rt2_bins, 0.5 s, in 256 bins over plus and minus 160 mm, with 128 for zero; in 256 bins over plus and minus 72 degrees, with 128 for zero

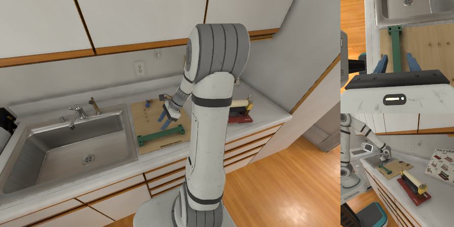R 461 -19 111, 2 56 -83, 100 -5 -1, 51. Base. Camera 0 119 649, 67 -27 -69, -38 -93 0

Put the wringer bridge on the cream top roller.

0 126 153 122 128 128 128 136 128 128 128
